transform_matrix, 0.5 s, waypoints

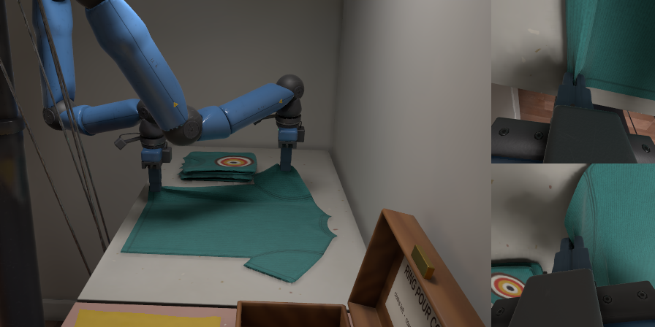R 589 -163 102, 6 10 -99, -53 -84 -12, 5. L 260 -16 45, 5 8 -100, -53 -84 -9, 3. Base. Camera -214 -1314 580, 48 82 -32, 87 -50 2
right matrix: 0.848 -0.527 0.063 0.589 -0.531 -0.842 0.101 -0.163 0.000 -0.119 -0.993 0.102; gripper: 0.005
left matrix: 0.846 -0.531 0.047 0.260 -0.533 -0.842 0.079 -0.016 -0.002 -0.092 -0.996 0.045; gripper: 0.003
base: 0.000 0.000 0.000

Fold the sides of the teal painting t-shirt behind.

right matrix: 0.847 -0.523 0.096 0.571 -0.531 -0.834 0.147 -0.191 0.003 -0.176 -0.984 0.122; gripper: 0.006
left matrix: 0.845 -0.529 0.075 0.254 -0.534 -0.837 0.118 -0.026 0.001 -0.140 -0.990 0.053; gripper: 0.000
